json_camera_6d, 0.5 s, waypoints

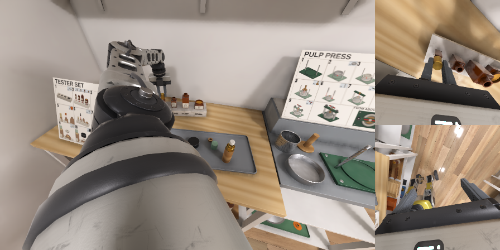R 338 279 -75, 0 73 69, 37 64 -67, 110. L -147 -179 770, 0 73 68, 100 -7 7, 22. Base. Head 68 43. Camera 514, 0 -73 -69
{"right": {"position": [0.338, 0.279, -0.075], "rotation": [0.927, -0.257, 0.273, 0.375, 0.636, -0.674], "gripper": 0.110}, "left": {"position": [-0.147, -0.179, 0.770], "rotation": [-0.095, -0.679, 0.728, 0.995, -0.066, 0.068], "gripper": 0.022}, "base": [0.000, 0.000, 0.000], "head": [1.186, 0.755]}

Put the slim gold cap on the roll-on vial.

{"right": {"position": [0.338, 0.279, -0.075], "rotation": [0.927, -0.257, 0.273, 0.375, 0.636, -0.675], "gripper": 0.110}, "left": {"position": [-0.148, -0.178, 0.770], "rotation": [-0.021, -0.682, 0.731, 1.000, -0.011, 0.019], "gripper": 0.033}, "base": [0.000, 0.000, 0.000], "head": [1.185, 0.755]}
